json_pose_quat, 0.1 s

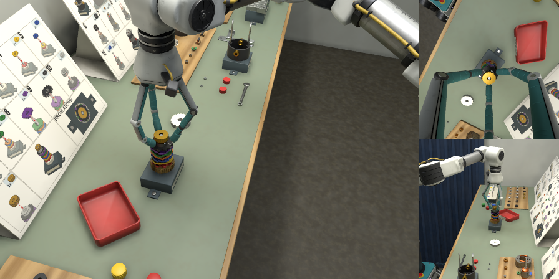R 619 -117 125, 0 0 -100, 99 17 0, 36, tips 0 -24 199, 21 12 199, -21 12 199. Base. Camera 377 392 643, 19 -70 -68, -95 -31 5
{"arm": {"position": [0.619, -0.117, 0.125], "rotation": [0.000, -0.644, -0.765, 0.000], "gripper": 0.036, "thumb": [0.000, -0.024, 0.199], "index": [0.021, 0.012, 0.199], "middle": [-0.021, 0.012, 0.199]}, "base": [0.000, 0.000, 0.000]}

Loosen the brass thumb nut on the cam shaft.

{"arm": {"position": [0.618, -0.116, 0.125], "rotation": [0.001, -0.844, -0.536, 0.000]}}
